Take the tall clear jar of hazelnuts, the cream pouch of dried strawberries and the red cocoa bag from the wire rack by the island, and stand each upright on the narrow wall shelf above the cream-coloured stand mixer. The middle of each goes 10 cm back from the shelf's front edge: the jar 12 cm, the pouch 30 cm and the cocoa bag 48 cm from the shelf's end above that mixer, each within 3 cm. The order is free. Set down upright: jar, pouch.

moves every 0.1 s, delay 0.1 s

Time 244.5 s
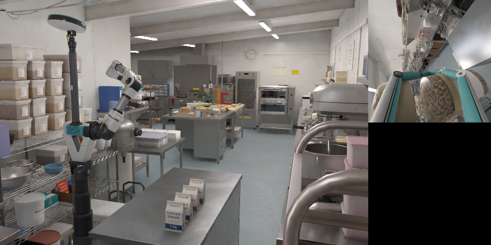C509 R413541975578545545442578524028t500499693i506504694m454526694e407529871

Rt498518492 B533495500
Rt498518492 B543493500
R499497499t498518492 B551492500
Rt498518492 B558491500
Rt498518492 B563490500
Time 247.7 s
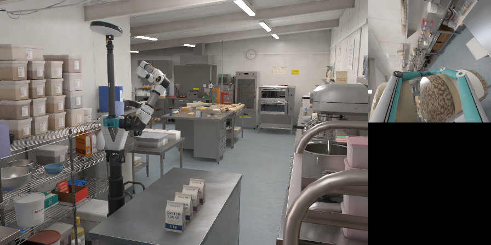C509 R458542999577545545441577524028t500499693i506504694m454526694e452529954

Rt498518492 B516500500
Rt498518492 B522500500
Rt498518492 B529500500
Rt498518492 B535500499
Rt498518492 B540500499
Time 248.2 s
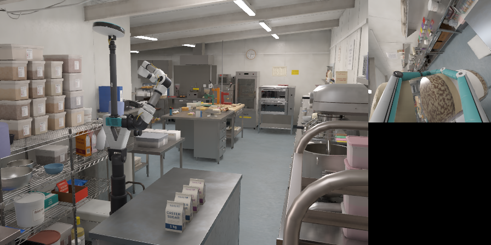C509 R463542999577545545441577524028t500499693i506504694m454526694e457529966

Rt498518492 B545500500
Rt498518492 B551500500
Rt498518492 B555500499
Rt498518492 B559500499
Rt498518492m545462488 B563501500
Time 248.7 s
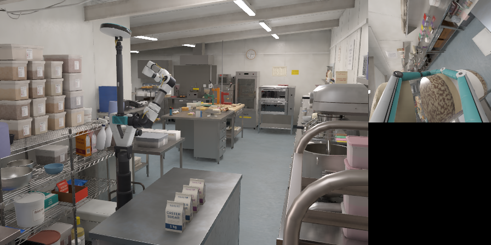C509 R474542999577545545441577524028t500499693i506504694m454526694e466529991

Rt498518492 B567501500
Rt498518492 B569500499
Rt498517492 B572500499
Rt498517492 B574500499
Rt498518492 B575500499
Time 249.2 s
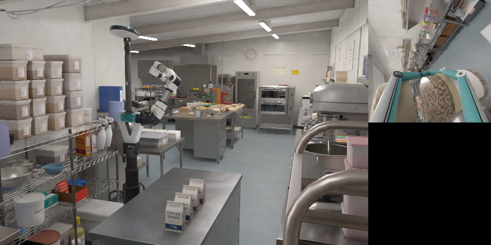C509 R485542999577545545441577524028t500499693i506504694m454526694e478529999

Rt498518492 B575500499
Rt498517492 B576500500
Rt498517492 B576500500
Rt498518492 B575500499
Rt498518492 B574501499
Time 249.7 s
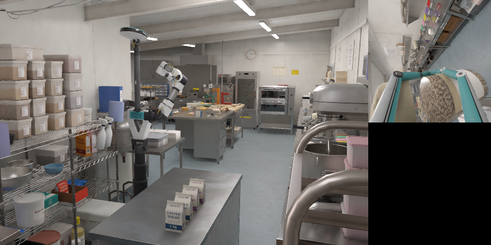C509 R499542999577545544441577524028t500499693i506504694m454526694e492529999

Rt498517492 B572501499
Rt498517492 B569500499
Rt498517492 B566500500
Rt498518492 B563500500
Rt498517492 B560500499
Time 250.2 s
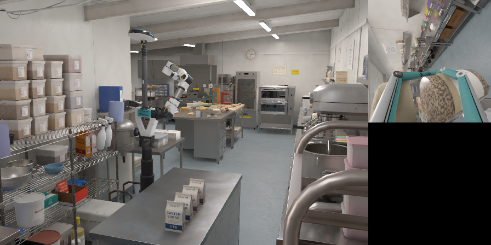C509 R512542999578545544441577524028t500499693i506504694m454526694e505529999

Rt498517492 B555500499
Rt498517492 B551500500
Rt498517492 B546500500
Rt498517492 B540500500
Rt498517492 B534500499
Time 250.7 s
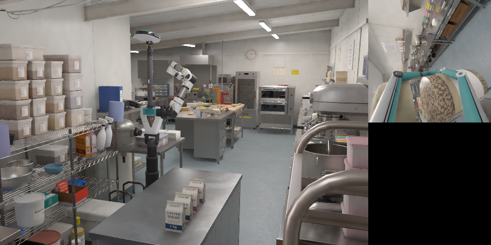C509 R522542999578545544441577524028t500499693i506504694m454526694e514529999

Rt498517492 B529500499
Rt498517492 B523500500
Rt498517492 B517500500
Rt498517492 B510500500
Rt498517492 B505500499
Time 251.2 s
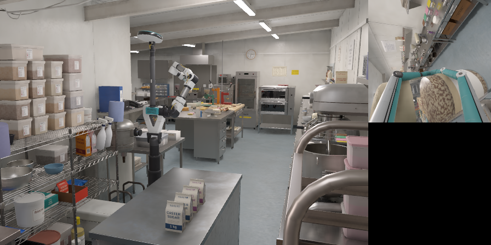C509 R526542999578545544441577524028t500499693i506504694m454526694e518529999

Rt498517492 B507499495
Rt498517492 B516497485
Rt498517492 B527495473
Rt498517492 B538492463
Rt498517492 B548489454
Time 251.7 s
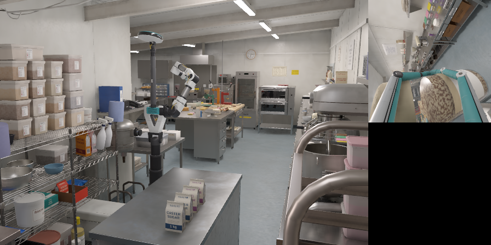C509 R542542999581545537444577529028t500499693i506504694m454526694e525529999

Rt498517492 B556487446
Rt498517492 B562486441
Rt498517492 B565485438
Rt498517492 B566485437
Rt498517492 B564486438
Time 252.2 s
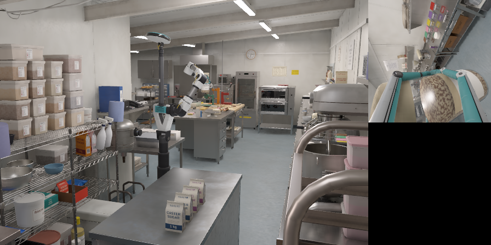C509 R586542999587545518452577541028t500499693i506504694m454526694e546529999

Rt498517492 B561486441
Rt498517492 B555487446
Rt498517492 B548489453
Rt498517492 B539492463
Rt498517492 B528495473
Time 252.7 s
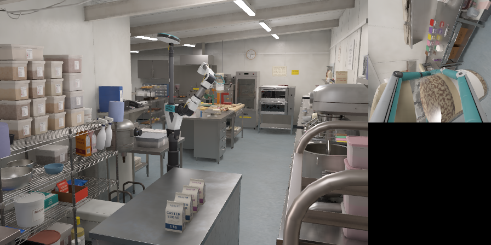C509 R620542999589545503459577549028t500499693i506504694m454526694e563529999

Rt498517492 B516497484
Rt498517492 B506499494
Rt498517492 B503500500
Rt498517492 B506501500
Rt498517492i475505491 B510501499
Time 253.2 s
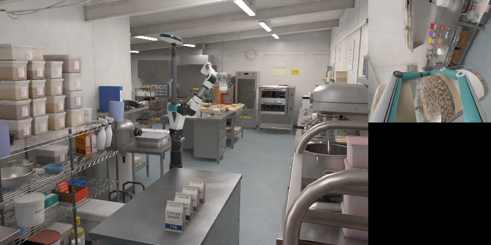C509 R621541999589545501460577550028t500499693i506504694m454526694e566528999

Rt498517492 B514501499
Rt498517492 B519501498
Rt498517492 B524501497
Rt498517492 B527502497
Rt498517492 B530502497
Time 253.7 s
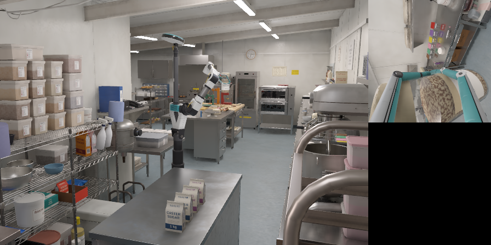C509 R632542999589545500461577550028t500499693i506504694m454526694e574529999

Rt498517492 B534502497
Rt498517492 B538503496
Rt498517492 B542503496
Rt498517492 B545503495
Rt498517492 B548503495
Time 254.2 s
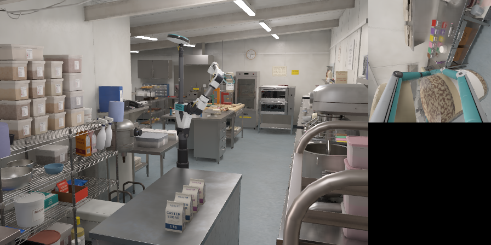C509 R648542999589545499461577550028t500499693i506504694m454526694e588529999

Rt498517492 B551503495
Rt498517492 B555503494
Rt498517492 B558503494
Rt498517492 B560504494
Rt498517492 B562504494
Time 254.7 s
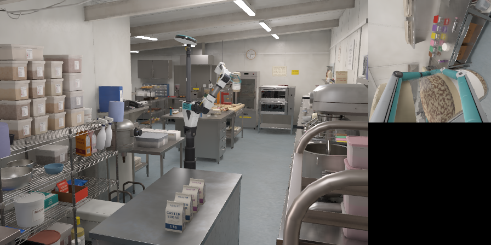C509 R669542999589545497462577551028t500499693i506504694m454526694e609529999

Rt498517492 B565504493
Rt498517492 B567504493
Rt498517492 B569505493
Rt498517492 B571505493
Rt498517492 B573504492
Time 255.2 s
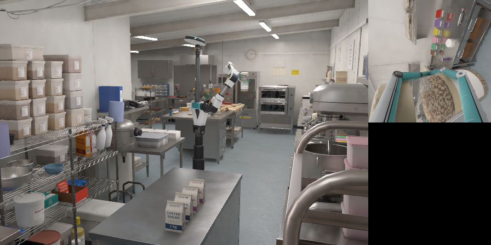C509 R697542999589545495464577552028t500499693i506504694m454526694e635529999

Rt498517492 B574504492
Rt498517492 B575505492
Rt498517492 B576505492
Rt498517492 B577505492
Rt498517492 B578504492
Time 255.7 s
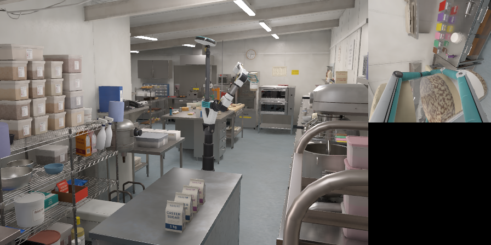C509 R728542999589545492465577553028t500499693i506504694m454526694e664529999

Rt498517492 B579504492
Rt498517492 B579505492
Rt498517492 B578505492
Rt498517492 B578505492
Rt498517492 B578505492
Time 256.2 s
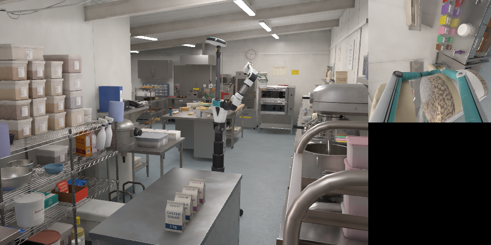C509 R762542999589545490467577554028t500499693i506504694m454526694e696529999

Rt498517492 B577505492
Rt498517492 B576504492
Rt498517492 B575504492
Rt498517492 B574505492
Rt498517492 B572505493
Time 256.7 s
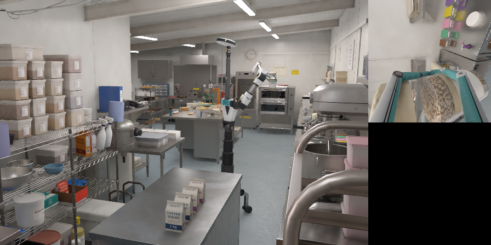C509 R796542999588545487469577555028t500499693i506504694m454526694e726529999

Rt498517492 B570504493
Rt498517492 B568504493
Rt498517492 B567504493
Rt498517492 B565504493
Rt498517492 B562504493
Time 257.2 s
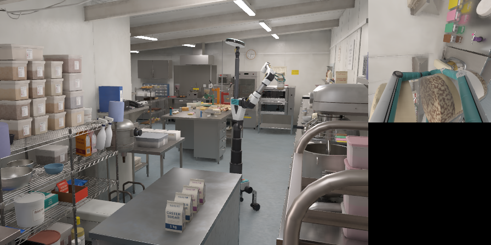C509 R826542999588545485470577556028t500499693i506504694m454526694e755529999

Rt498517492 B559504494
Rt498517492 B556504494
Rt498517492 B554503494
Rt498517492 B551503495
Rt498517492 B547503496
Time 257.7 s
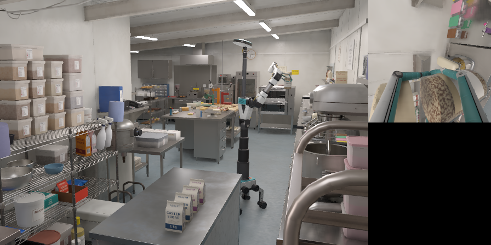C509 R851542999588545483471577557028t500499693i506504694m454526694e778529999

Rt498517492 B544503496
Rt498517492 B541502495
Rt498517492 B537502496
Rt498517492 B533502497
Rt498517492 B530502497
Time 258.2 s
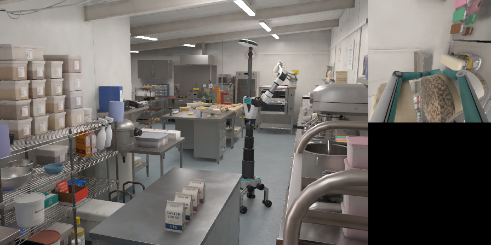C509 R871542999587545482472577557028t500499693i506504694m454526694e795529999

Rt498517492 B526502497
Rt498517492 B522502497
Rt498517492 B518501498
Rt498517492 B514501499
Rt498517492 B510501499
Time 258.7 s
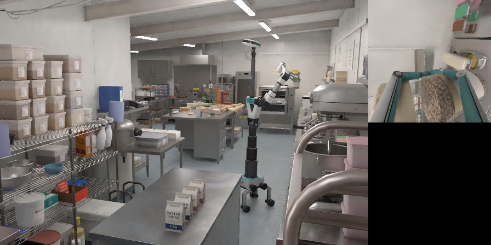C509 R879542999587545481472577557028t500499693i506504694m454526694e804529999

Rt498517492 B506501499
Rt498517492
Rt498517492
Rt498517492
Rt498517492
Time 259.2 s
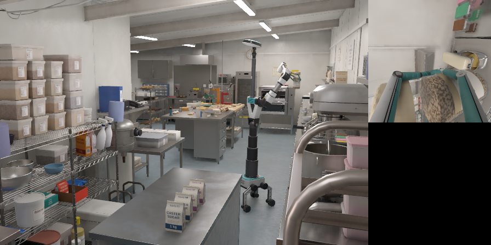C509 R880542999587545481473577557028t500499693i506504694m454526694e805529999

Rt498517492
Rt498517492
Rt498517492
Rt498517492
Rt498517492
Rt498517492
Rt498517492
Rt498517492
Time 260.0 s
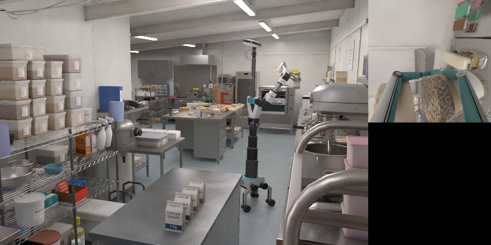C509 R880542999587545481473577557028t500499693i506504694m454526694e805529999

Rt498517492
Rt498517492 B504500500
Rt498517492 B513502499
Rt498517492 B526503498
Rt498517492 B538504496
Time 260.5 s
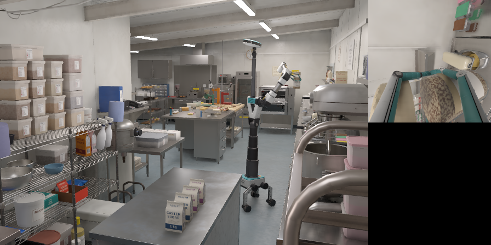C509 R883541999587545481473577558028t500499693i506504694m454526694e810529999

Rt498517492 B548505496
Rt498517492 B556507495
Rt498517492 B563507495
Rt498517492 B566507494
Rt498517492 B567507494
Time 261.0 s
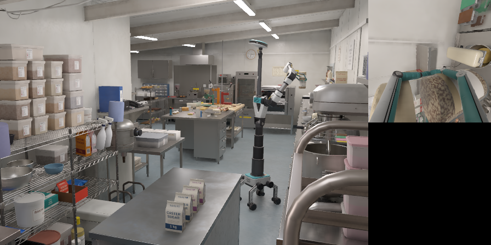C509 R910542999587545479474577558028t500499693i506504694m454526694e834529999

Rt498517492 B564507495
Rt498517492 B560506495
Rt498517492 B553505496
Rt498517492 B545505496
Rt498517492 B533504497
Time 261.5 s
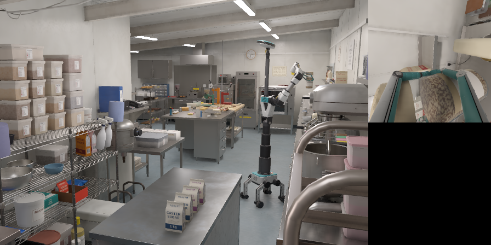C509 R936542999586545477475577558028t500499693i506504694m454526694e858529999

Rt498517492 B521502498
Rt498517492 B509501500
Rt498517492
Rt498517492
Rt498517492
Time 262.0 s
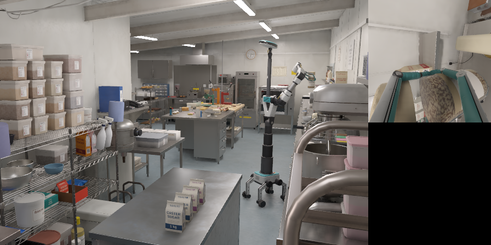C509 R940542999586545477475577558028t500499693i506504694m454526694e863529999

Rt498517492
Rt498517492
Rt498517492
Rt498517492
Rt498517492
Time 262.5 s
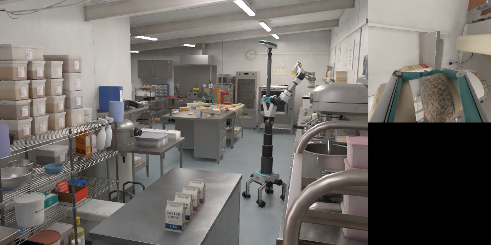C509 R940542999586545477475577558028t500499693i506504694m454526694e863529999

Rt498517492
Rt498517492
Rt498517492
Rt498517492
R500496498t498517492
R508496494t498517492
R519497487t498517492
R531497480t498517492
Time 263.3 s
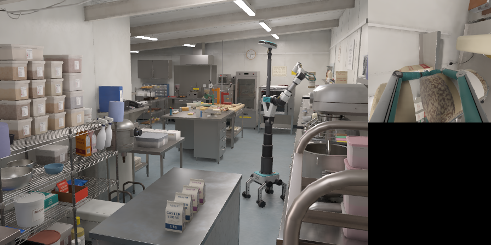C509 R943542999586545477475577558028t500499693i506504694m454526694e864530999

R540497474t498517492
R546497470501499501500t498517492
R549497469t498517492
R550496469t498517492
R550496469502499501500t498517492e514516487
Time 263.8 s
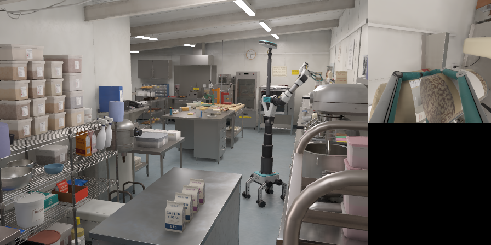C509 R967542999586546478474577558028t500499693i506504694m454526694e870536999

R549496470t498517492e513515489
R549496469t498517492e514516491
R549496469t498517492e515516494
R549496469501499501500t498517492e516517498
R549496469t498517492e516516502
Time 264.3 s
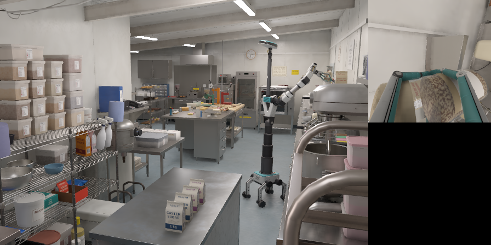C509 R990543999586546479473577558028t500499693i506504694m454526694e876542999

R549495470t498517492e517517506
R549496470t498517492e518517510
R547496472t498517492e518517514
R542498475502499500500t498517492e517515516
R536501481t498517492e516515517
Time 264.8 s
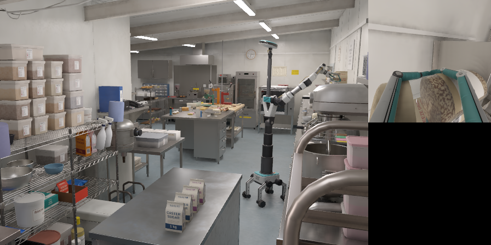C509 R999544999586547479472577558028t500499693i506504694m454526694e883548999

R529506487t498517492e515516517
R521510493t498517492e513515514
R513511498t498517492e509512510
R506509500t498517492
R499508501501500501500t498517492
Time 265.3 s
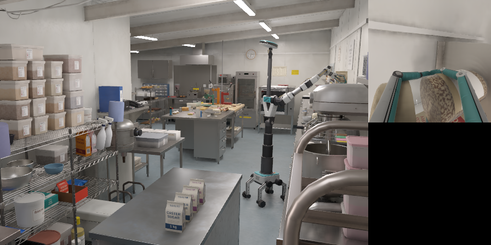C509 R999549999586546480472577558028t500499693i506504694m454526694e887552999

R495506501t498517492
Rt498517492
Rt498517492
Rt498517492
Rt498517492
Rt498517492
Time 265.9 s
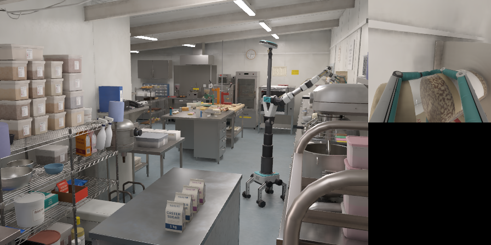C509 R999552999586546479472577557028t500499693i506504694m454526694e888553999

R496499501500500500500t499509497i489499497m524481498
Rt500501500i500500501m500500501
Rt500499500i501501500
R496498499t500499499m500498500
Rt500498499i501502499
Rt500498500i501502500m501497501
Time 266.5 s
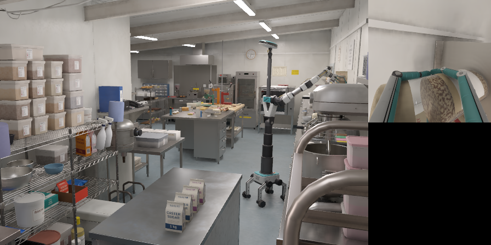C509 R999552999586546479473578557036t500496693i509504695m449530695e888553999

Rt500481504i514510503m497500503
Rt500462505i527517504m492503504
Rt500463504i529517504m487506504
Rt500475501i521512501m484507502
Rt500484501i515508501m483508501
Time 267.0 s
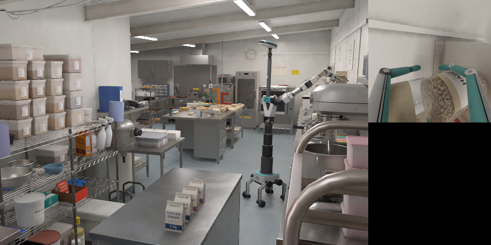C509 R999552999586546479473577557097t500455699i538522699m435538699e888553999

Rt500485500i514508500m483508499
Rt500484500i514508500m483509497
Rt500484500i515508500m487507498
Rt500484500i515508500m494503499
Rt500484500i515508500m501499502
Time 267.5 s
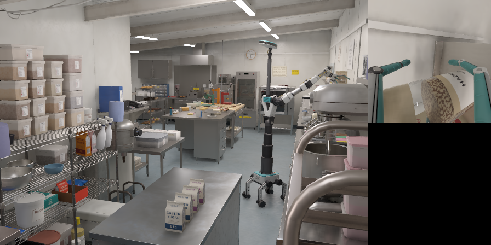C509 R999551999586546479473577557159t500426699i564537700m405554696e888553999

Rt500485500i513508500m505497503
Rt500491500m507497503
Rm508496503
Rm508496503
Rm507496502
